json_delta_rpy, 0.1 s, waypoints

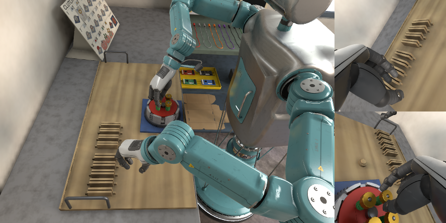R 466 58 963, 2 3 -100, 74 67 3, 4, tips 4 32 125, 26 59 126, 6 44 74. L 539 338 975, 0 1 -100, -90 44 0, 25, tips 15 -27 124, 24 -67 125, 6 -67 125. Base. Camera 508 676 1552, -8 -69 -72, -100 4 8

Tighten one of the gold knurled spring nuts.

{"right": {"position": {"x": 1.6, "y": -1.1, "z": -1.1}, "rotation": {"roll": -0.6, "pitch": 0.2, "yaw": -0.2}, "grip": 0.00, "thumb": {"thumb_x": 7.0, "thumb_y": 4.0, "thumb_z": -2.0}, "index": {"index_x": -7.0, "index_y": -1.0, "index_z": -2.0}, "middle": {"middle_x": 0.0, "middle_y": -0.1, "middle_z": 0.0}}, "left": {"position": {"x": 0.6, "y": 0.5, "z": 0.6}, "grip": 0.27, "thumb": {"thumb_x": -0.2, "thumb_y": 0.3, "thumb_z": 0.0}, "index": {"index_x": -0.9, "index_y": -0.6, "index_z": 0.0}, "middle": {"middle_x": -0.5, "middle_y": 0.3, "middle_z": -0.1}}, "base": {"forward": -0.1, "left": 0.4, "turn_left": 0.0}}
